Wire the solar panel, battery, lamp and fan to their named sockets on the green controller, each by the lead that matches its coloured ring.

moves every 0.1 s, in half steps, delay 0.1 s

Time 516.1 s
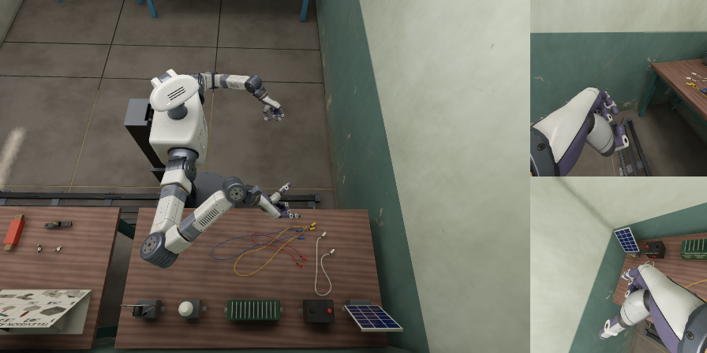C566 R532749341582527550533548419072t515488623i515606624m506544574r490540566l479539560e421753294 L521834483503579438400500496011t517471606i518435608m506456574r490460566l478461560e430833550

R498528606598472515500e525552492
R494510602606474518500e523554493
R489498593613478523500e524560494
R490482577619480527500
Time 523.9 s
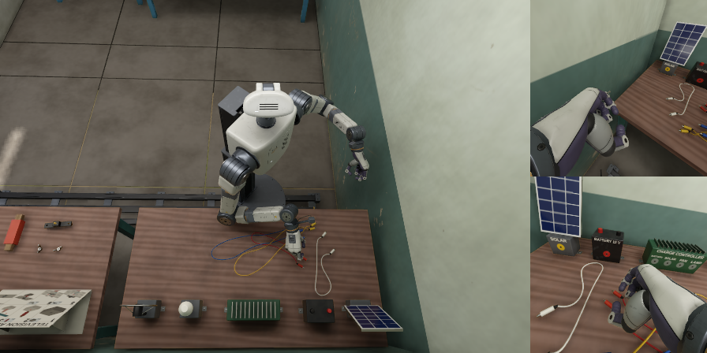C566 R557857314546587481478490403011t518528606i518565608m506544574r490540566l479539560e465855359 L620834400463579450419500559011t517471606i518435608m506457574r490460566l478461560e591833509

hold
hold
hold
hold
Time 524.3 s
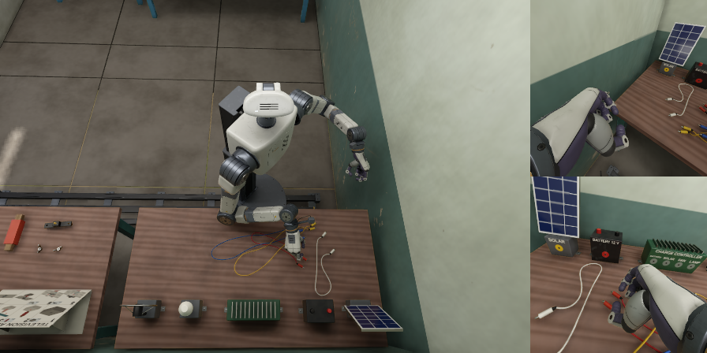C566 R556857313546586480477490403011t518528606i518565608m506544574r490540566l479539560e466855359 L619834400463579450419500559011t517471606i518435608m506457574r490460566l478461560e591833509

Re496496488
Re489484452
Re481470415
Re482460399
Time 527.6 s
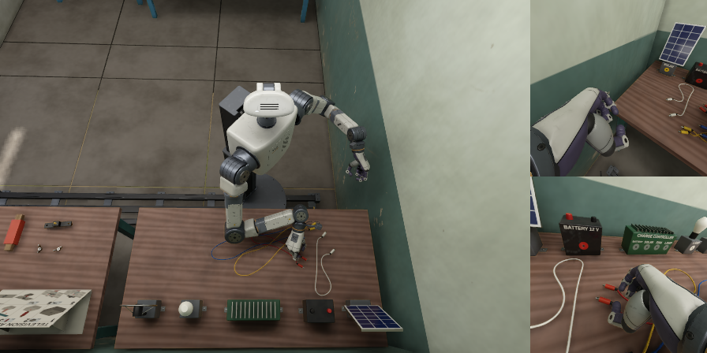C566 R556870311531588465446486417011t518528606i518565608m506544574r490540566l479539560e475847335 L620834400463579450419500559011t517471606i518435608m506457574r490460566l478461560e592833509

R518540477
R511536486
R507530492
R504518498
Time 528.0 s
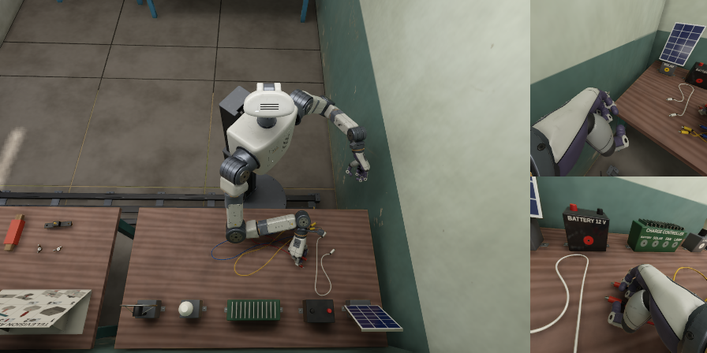C566 R559877307531588465447486417011t518528606i518565608m506544574r490540566l479539560e476847336 L620834400463579450419500559011t517471606i518435608m506457574r490460566l478461560e592833509

hold
hold
hold
hold
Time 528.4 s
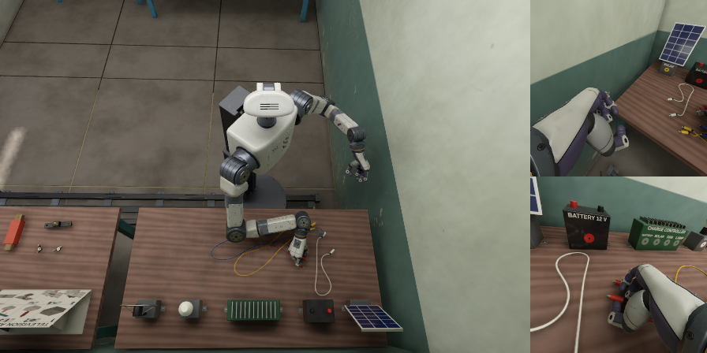C566 R560879307531588465447485417011t518528606i518565608m506544574r490540566l479539560e476848337 L620834400463579450419500559011t517471606i518435608m506457574r490460566l478461560e592833509

R502500504
R502500508504500498500i499501500
R503500510509500495500
R505502509513500491500e494498501
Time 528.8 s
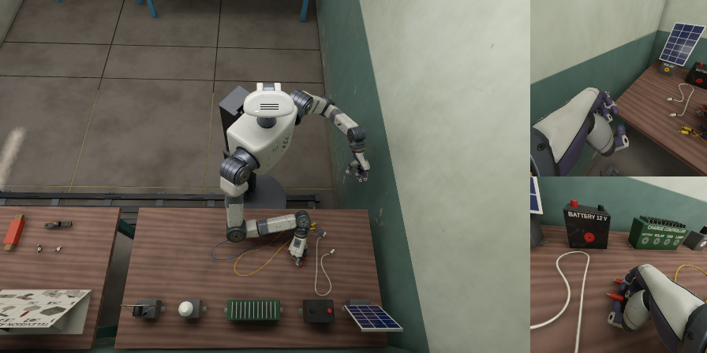C566 R560879308532588466447487416012t518528606i517566608m506544574r490540566l479539560e476848337 L620834400463579450419500559011t517471606i518435608m506457574r490460566l478461560e592833509

R505502509517500489500e491498500
R504504507515500490500
R502504504510500493500i500499500
R501504502
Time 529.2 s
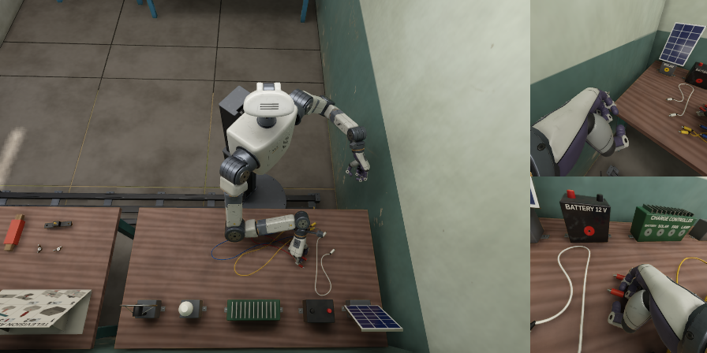C566 R561880310538589475446499416012t518528606i517566608m506544574r490540566l479539560e475848337 L620834400463579450419500559011t517471606i518435608m506457574r490460566l478461560e591833509

R500502500
hold
hold
hold
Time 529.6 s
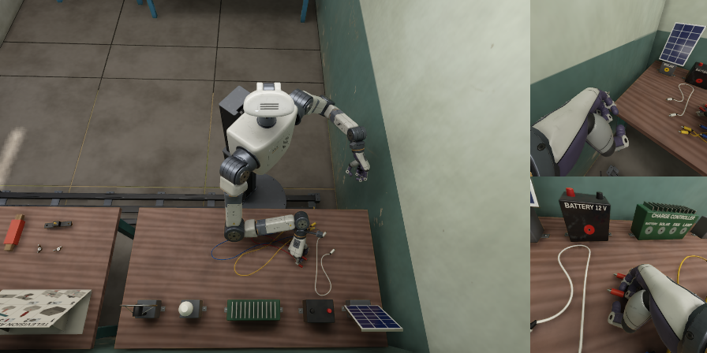C566 R561880310538589475446500416012t518528606i517566608m506544574r490540566l479539560e474848338 L620834400463579450419500559011t517471606i518435608m506457574r490460566l478461560e591833509

R499502498500502500500t500505500i501495500
R498502496
R498502496i501495500
Ri500495500
Ri500495500
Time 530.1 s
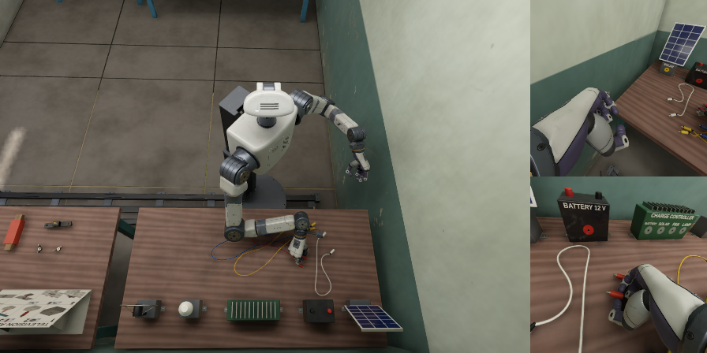C566 R561880310538589475445500416005t518532606i518561608m506544574r490540566l479539560e474848338 L620834400463579450419500559011t517471606i518435608m506457574r490460566l478461560e591833509

Rt499502500i500495500
Rt500503500i500501500
Rt500504498i501495498r500500499l500500499
Rt501514493i503486492m500500497r500500497l501500498
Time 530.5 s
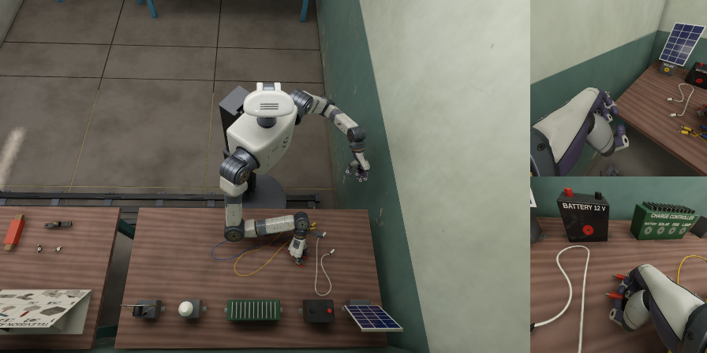C566 R560880310538589475445500416002t518534607i518557608m506544574r490540566l479539560e474848338 L620834400463579450419500559011t517471606i518435608m506457574r490460566l478461560e591833509

Rt502520487i504480486l501500497
Rt502516491i504485490m500500497r500500497
Rt501512493i502488493m500500497r500500497l501500497
Rt501509495i502490495m500500497r500500497
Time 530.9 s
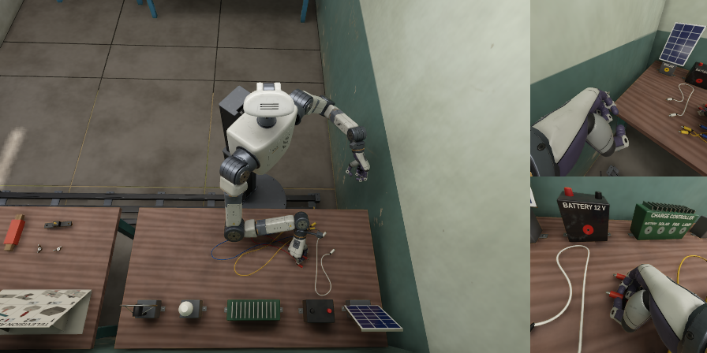C566 R560880310538589475445500416000t518535606i519556607m506544571r490540563l479539557e474848338 L620834400463579450419500559011t517471606i518435608m506457574r490460566l478461560e591833509

Ri502490494m500500497r500500497l500500498
Rm500500497r500500497l500500498
hold
Rt501511494m500500497r500501497l500501498
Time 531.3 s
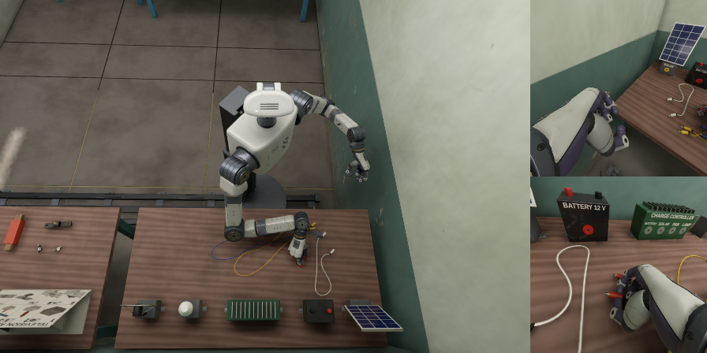C566 R560880310538589475445500416000t518535606i522556607m506544567r490540560l479539554e474848338 L620834400463579450419500559011t517471606i518435608m506457574r490460566l478461560e591833509

hold
hold
R500490500502504499500t502511494m500501498r499501499l500501499
R501480497503510501500
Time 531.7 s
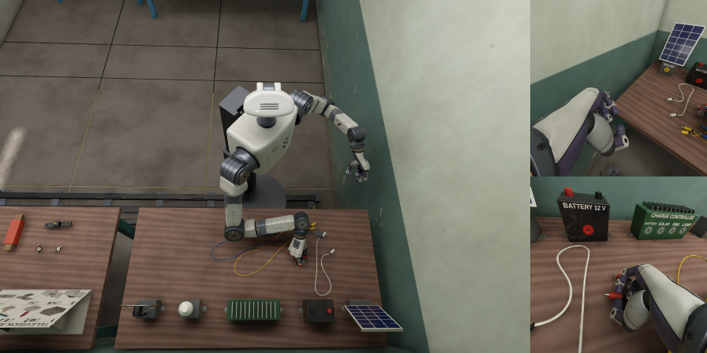C566 R561880310538589475445500416000t518535606i523555607m507544564r491541557l479540552e474848338 L620834400463579450419500559011t517471606i518435608m506457574r490460566l478461560e591833509

R504462494505520497500
R506450490507530496500t503511494r500502499l500501499
R513442482507536496500e569518543
R519446475507536496500e590532593
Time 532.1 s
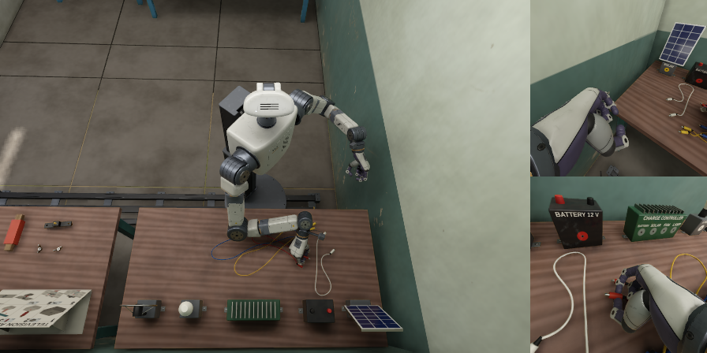C566 R561873309536589474435504424000t518535606i523555607m507545563r490542556l478541551e480849339 L620834400463579450419500559011t517471606i518435608m506457574r490460566l478461560e591833509

R519462466509536495500t503512493i498489493e597526598
R518474457509538495500t503515492i498487492e596504570
R521486449507538496500t503517490i500485490e587486530
R524494445506536495500t503519488i503483489e578476507
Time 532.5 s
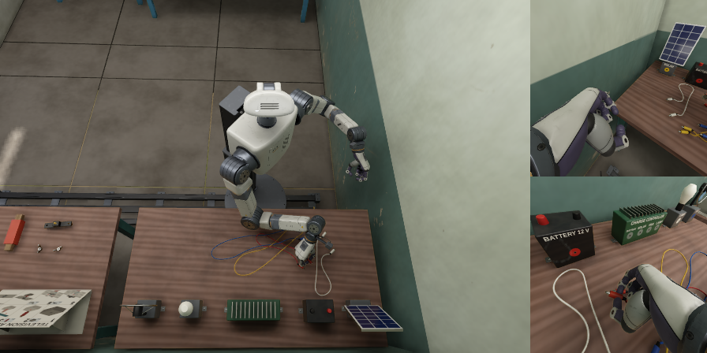C566 R564865302532590471419510442000t519535606i519556607m507545563r490543556l478542551e497852354 L620834400463579450419500559011t517471606i518435608m506457574r490460566l478461560e592833509

R523502443506536495500t503521487i504481487
R521506444505536493500t503517490i503485490m500501499
R517512446505536493500t502513493i503488493
R515516445504536491500t501510494i502490494e542468467
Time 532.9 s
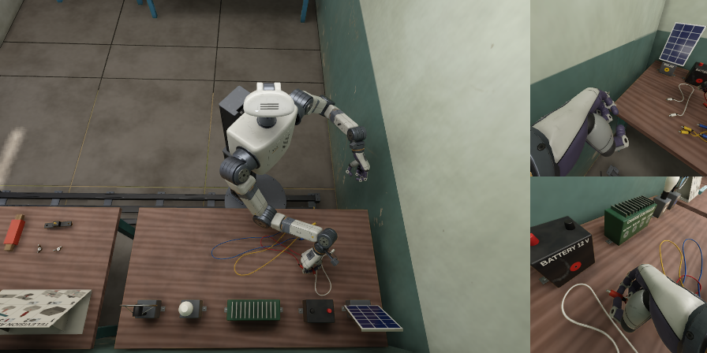C566 R569865291528591468408516465000t519536606i519556607m507545563r490543556l478542551e512847354 L620834400463579450419500559011t517471606i518435608m506457574r490460566l478461560e591833509

R512516444503534492500t501512493i502488493e537466463
R509516444503534492500t501515491i503486491
R508518449504532491500t502517490i503484489
R505516457503530492500t502519488i502481486
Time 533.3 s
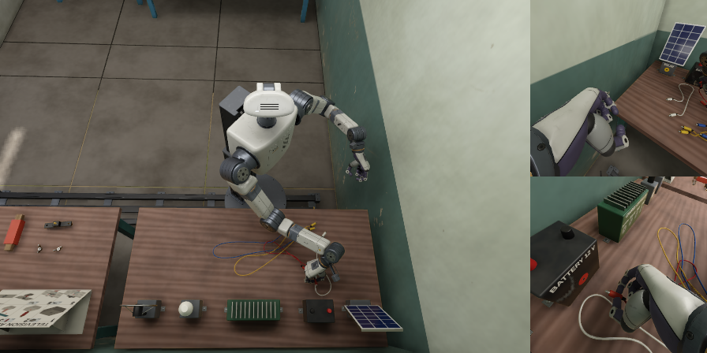C566 R571868280524590464403522489000t519535606i521556608m506546562r490543556l478542551e520840347 L620834400463579450419500559011t517471606i518435608m506457574r490460566l478461560e591833509

R502512470502520495500t502517490i503484489
R500506482501512497500t502513493i503488492
Rt501510495i502491494
R501500497
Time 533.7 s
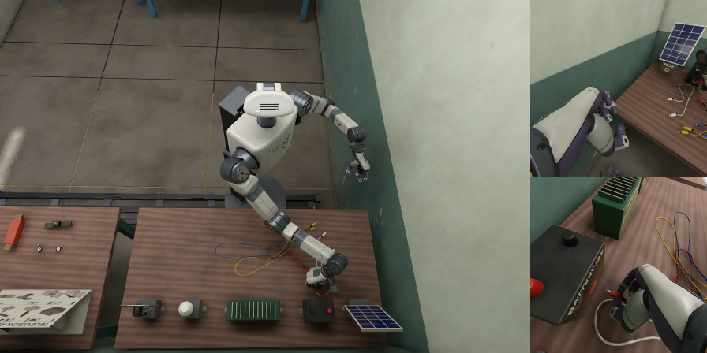C566 R572871273522590462403525504000t520536606i519556608m506546562r490543556l478542551e525835344 L620834400463579450419500559011t517471606i518435608m506457574r490460566l478461560e591833509

hold
hold
R500500500
hold
hold
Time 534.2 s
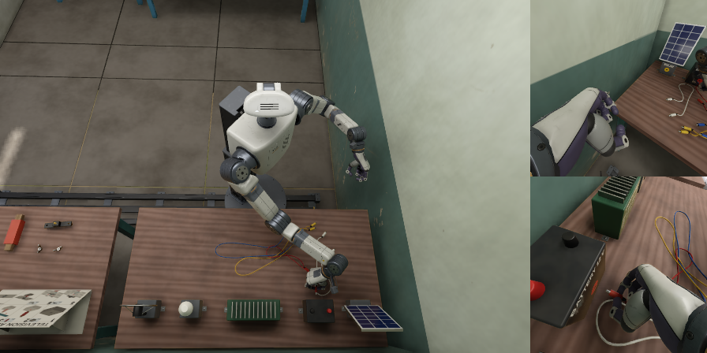C566 R572871273522590462403526505000t520535606i519556608m506546562r490543556l478542551e525835343 L620834400463579450419500559011t517471606i518435608m506457574r490460566l478461560e591833509

R499500494506496499500
R498498487515492499500
R499498480517490498500
R499498480515490499500
R501500484
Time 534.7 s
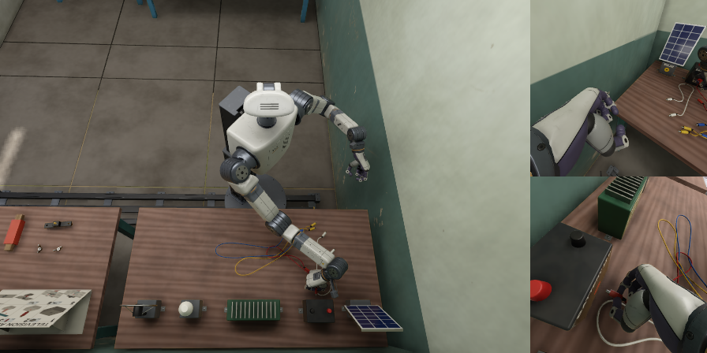C566 R572871271524592469403526502000t520535606i519556608m506546562r490543556l478542551e525833341 L620834400463579450419500559011t517471606i518435608m506457574r490460566l478461560e591833509

R500500487
R499500489
R499500489
R501500488
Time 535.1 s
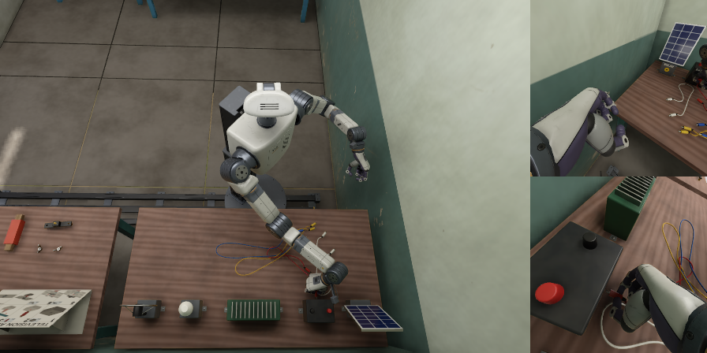C566 R572871268525593474403526501000t520535606i519556608m506546562r490543556l478542551e526830338 L620834400463579450419500559011t517471606i518435608m506457574r490460566l478461560e591833509

R501500488
R501498488
R500500487i502489493m500499501
R499500485t501513493i503486491
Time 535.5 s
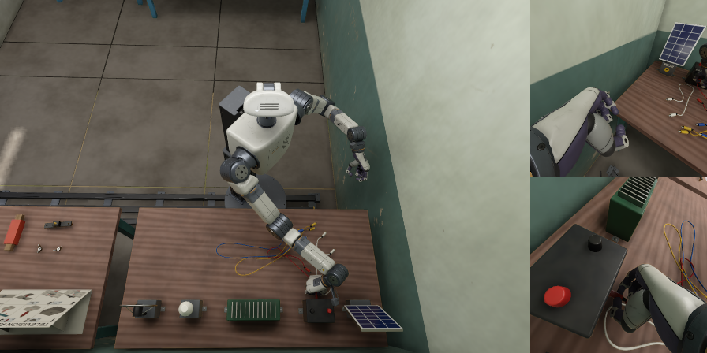C566 R572871267525593474403526501000t519536606i519556608m506546562r490543556l478542551e526829337 L620834400463579450419500559011t517471606i518435608m506457574r490460566l478461560e591833509

R500500482t501515491i502484489
Rt502518490i502482487
Rt504520488i504480485
Rt504522486i505478483
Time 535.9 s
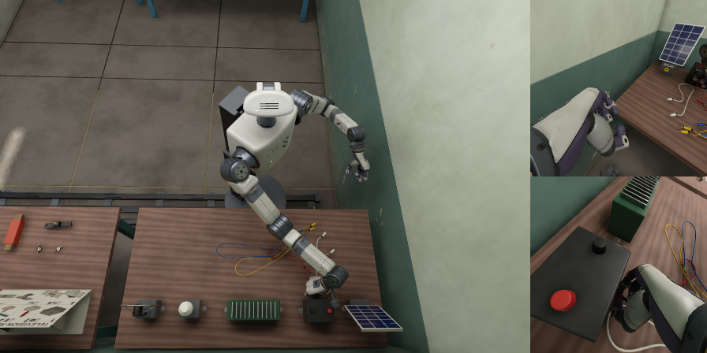C566 R571871265525593474403526501000t517536605i519556608m507545563r490543556l478542551e527828335 L620834400463579450419500559011t517471606i518435608m506457574r490460566l478461560e591833509

R501500493
Rt504521486
R500500491
R499500489
hold
R498500496
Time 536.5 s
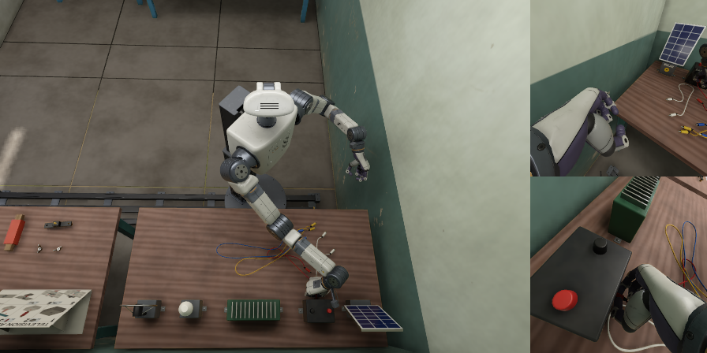C566 R572871265525593474403526501000t517536605i519556608m507545563r490543556l478542551e527828335 L620834400463578450419500559011t517471606i518435608m506457574r490460566l478461560e591833509

R498500501
R500500504
hold
R500500500
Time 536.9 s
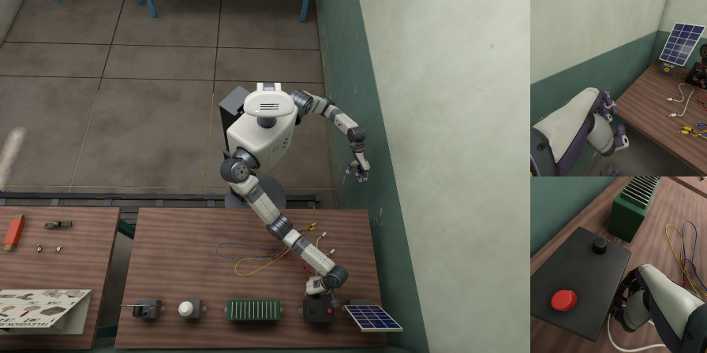C566 R571871265525593473403526501000t518536606i519556608m507545563r490543556l478542551e526828336 L620834400463579450419500559011t517471606i518435608m506457574r490460566l478461560e592833509

R499500498t503520487i505480484
Rt503518489i505482486m500501499
Rt502513492i503485490m500501498r500501499l500501499
Rt501509495i502489493
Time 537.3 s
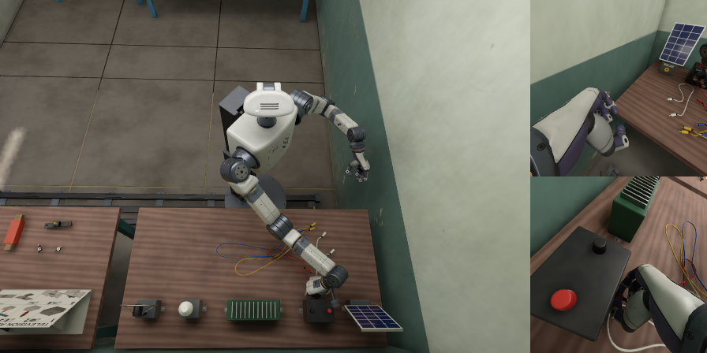C566 R571871265525593473403526501000t518536606i519556608m507545563r490543556l478542551e526828336 L620834400463579450419500559011t517471606i518435608m506457574r490460566l478461560e591833509

Rt502511494i503487492m500500499
Rt502514492i502485489m500500501l501499501
R500500500500500500500t502516491i500483487r500499501
Rt503517491i504483488
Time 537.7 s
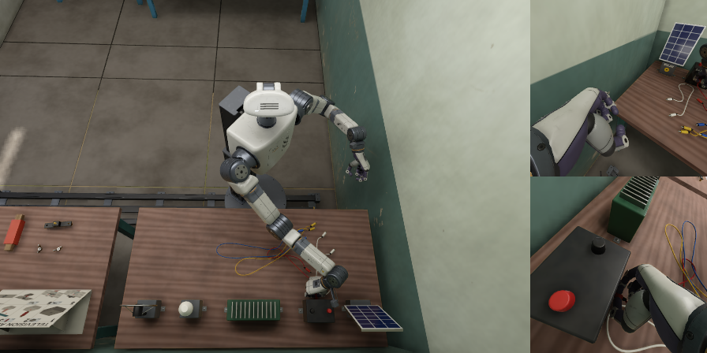C566 R571871265525593473403526501000t518535606i519556608m507546561r490544555l478542550e526828336 L620834400463579450419500559011t517471606i518435608m506457574r490460566l478461560e591833509

R499502503
hold
R500500500
hold
hold
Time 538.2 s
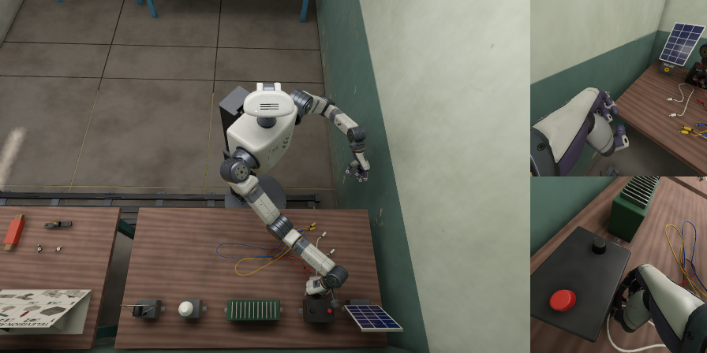C566 R571871265525593474403526501000t518535606i519555608m506546562r490543556l478542551e526828336 L620834400463579450419500559011t517471606i518435608m506457574r490460566l478461560e591833509

hold
Rt502516492i503484490
Rt501507497i502492496
Rt500499500i500501500
Rt500497500i499503500
Rt500495501i499504499
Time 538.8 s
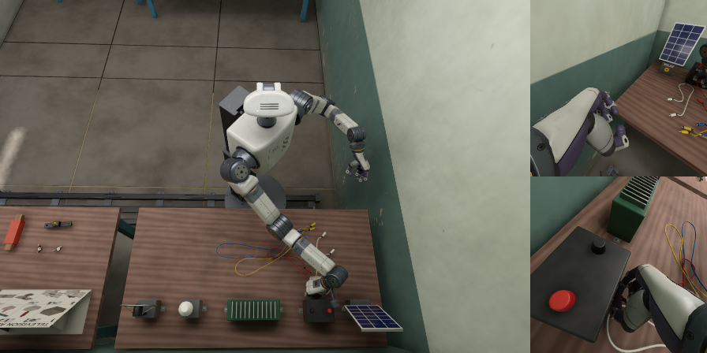C566 R571871265525593474403526501001t518535606i520556608m506546562r490543556l478542551e526828336 L620834400463579450419500559011t517471606i518435608m506457574r490460566l478461560e591833509

Rt499492500i498510499m500499504r500499502l500499501
Rt499494501m500498507r500498506l500498505
Rt499498499i499505500m500498507r500499505l500499504
Rt500501500m500499507r500499503l500499503
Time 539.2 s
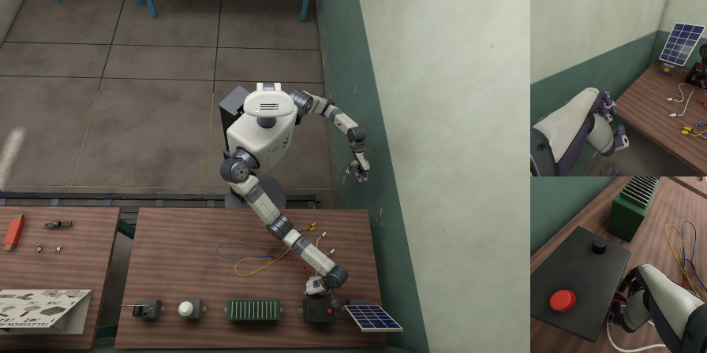C566 R571871265525593474403526501013t518527607i517565607m507544566r490542558l478540553e526828336 L620834400463579450419500559011t517471606i518435608m506457574r490460566l478461560e591833509

Rm500500505r500500502l500500502
hold
Rm500500502r500500502l501500502
Rr500500502
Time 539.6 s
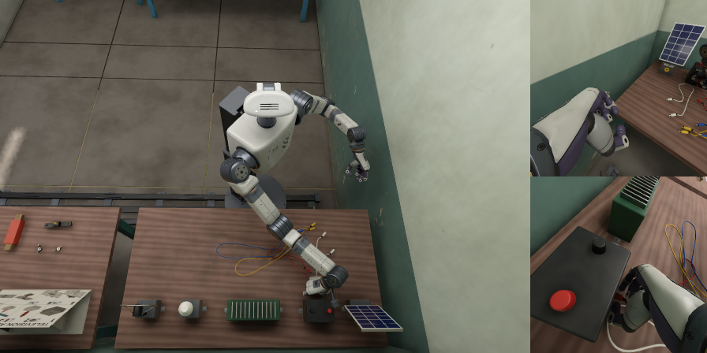C566 R571871265525593474403526501012t518528607i517566608m507543573r490541563l478540557e526828336 L620834400463579450419500559011t517471606i518435608m506457574r490460566l478461560e591833509

Rl500500502
R499498503r500500502l500500502
R499490512498496501500
R501480524499488503500r500499501
R506470542497478504500r500499501
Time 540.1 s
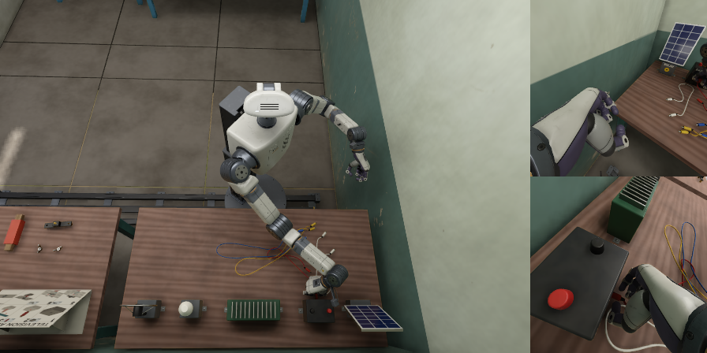C566 R571870266525593473403526499012t518528607i517566608m507543574r490541565l478540559e526829336 L620834400463579450419500559011t517471606i518435608m506457574r490460566l478461560e591833509

R509466556496468505500
R515466573494462505500
R519468582492462506500
R527474587492462506500e492534560
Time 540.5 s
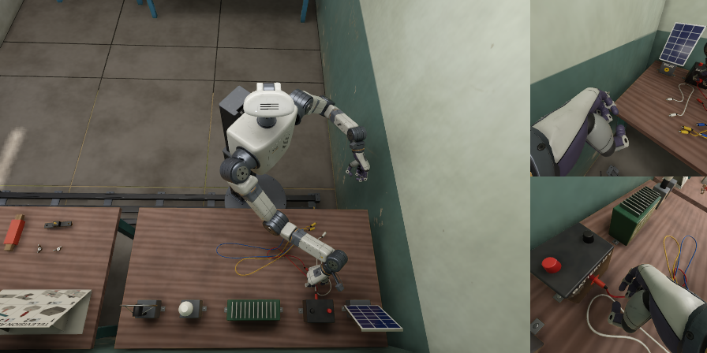C566 R573863279528593476405522477012t518528607i517566608m507543574r490540566l478540559e523836343 L620834400463579450419500559011t517471606i518435608m506457574r490460566l478461560e591833509

R528480587492462506500e497530564
R533486586494462505500
R535492586493462504500
R536496585493462504500e481522530
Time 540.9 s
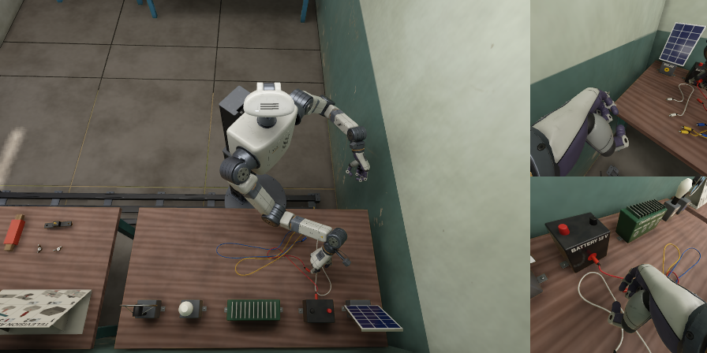C566 R579859296530593479414517452012t518528607i517566608m507543574r490540566l478540559e521842354 L620834400463579450419500559011t517471606i518435608m506457574r490460566l478461560e591833509

R537500586492462502500e477518516
R539502586492462502500e476514501
R541506585492462502500e477510489
R540508583491462500500e479506481
